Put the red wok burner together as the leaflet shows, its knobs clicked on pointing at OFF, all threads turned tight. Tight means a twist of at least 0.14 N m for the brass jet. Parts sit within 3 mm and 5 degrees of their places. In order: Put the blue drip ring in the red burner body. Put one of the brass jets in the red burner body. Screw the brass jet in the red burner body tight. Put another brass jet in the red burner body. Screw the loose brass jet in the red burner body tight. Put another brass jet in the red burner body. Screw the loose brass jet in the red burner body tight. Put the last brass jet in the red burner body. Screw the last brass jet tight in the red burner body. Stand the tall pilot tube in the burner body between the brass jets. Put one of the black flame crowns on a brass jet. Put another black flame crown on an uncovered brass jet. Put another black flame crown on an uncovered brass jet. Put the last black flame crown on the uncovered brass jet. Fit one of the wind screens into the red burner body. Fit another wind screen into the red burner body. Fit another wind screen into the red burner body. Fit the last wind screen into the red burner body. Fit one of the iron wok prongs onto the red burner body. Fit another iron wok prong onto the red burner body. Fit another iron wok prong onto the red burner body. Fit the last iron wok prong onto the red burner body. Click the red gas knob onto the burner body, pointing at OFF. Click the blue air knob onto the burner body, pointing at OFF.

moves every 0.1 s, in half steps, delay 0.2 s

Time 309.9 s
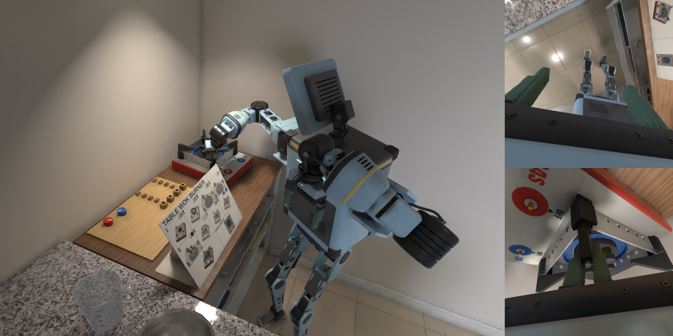C533 R470698581485586548404500471012e526642613 L550637406500600501445499584110e606606359

R500522497
R500516497
hold
R502506499500500500500
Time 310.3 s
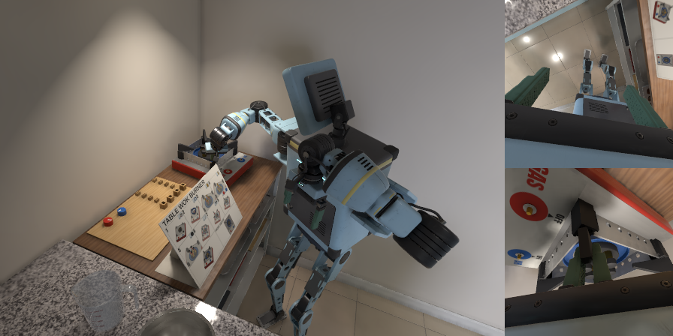C533 R470702581485586549404500471012e525642613 L550637406500600501445499584110e606606359

hold
hold
R500500500500500500500
hold
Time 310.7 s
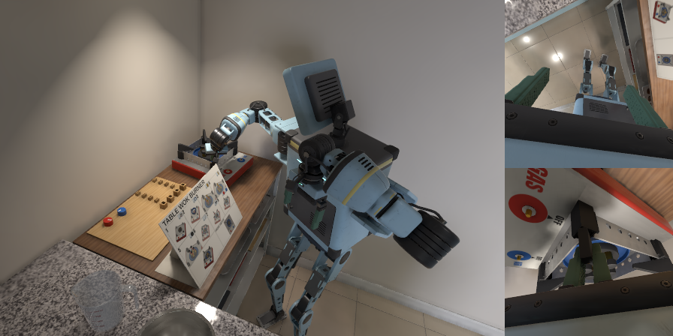C533 R470702581485586550404500471012e525642613 L550637406500600501445499584110e606606359

hold
hold
R500498500
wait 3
R500500500500500500514
hold
hold
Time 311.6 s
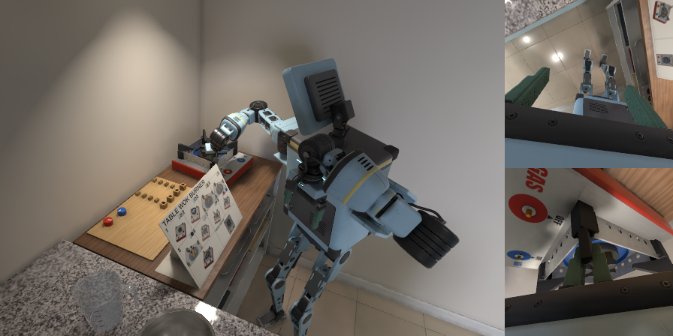C533 R470702581485586549404500471013e525642613 L550637406500600501445499584110e606606359

hold
R500496500
R502476499499500498500
R502456499
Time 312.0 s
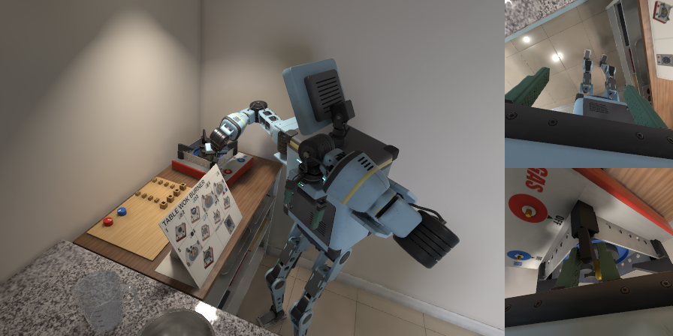C533 R470701581485586549404500471026e525642613 L550637406500600501445499584110e606606359

R500452500
R497456508497498500500
R485458534489492496500
R473464566481486493500e551504516
